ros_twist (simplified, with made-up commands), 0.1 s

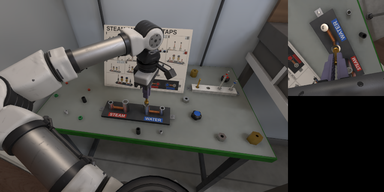R 632 58 130, 0 0 -100, -96 26 0, 7. Base. Head 8 46. Camera 250 12 516, 69 10 -72, 15 -99 0

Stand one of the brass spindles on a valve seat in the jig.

twist: {linear: {x: 0.002, y: 0.000, z: -0.031}, angular: {x: 0.00, y: 0.00, z: 0.00}}
gripper: {position: 0.000}
cmd_vel: {linear: {x: 0.000, y: 0.000}, angular: {z: 0.00}}
head: {pan: 0.00, tilt: 0.00}
